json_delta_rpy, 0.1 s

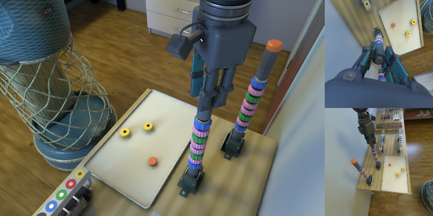R 923 -225 375, 0 0 -100, -72 69 0, 26. Camera 995 -513 663, -33 57 -75, 87 49 -2

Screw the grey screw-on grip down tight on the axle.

{"arm": {"position": {"x": 0.7, "y": 0.7, "z": 0.0}, "rotation": {"roll": -0.4, "pitch": -0.1, "yaw": -0.1}, "grip": 0.33}}
